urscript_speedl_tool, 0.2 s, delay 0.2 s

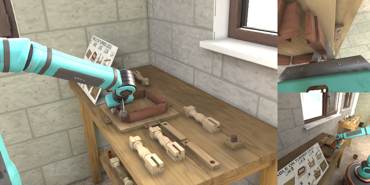R -139 530 1083, -26 78 57, -91 0 -42, 17. Base. Camera 570, -3 39 92, 100 7 0

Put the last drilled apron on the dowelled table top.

speedl(in_tool([-0.024, -0.005, -0.030, 0.00, -0.03, -0.01]), a=5)
rq_move(187)
set_base([0.000, 0.000, 0.00])
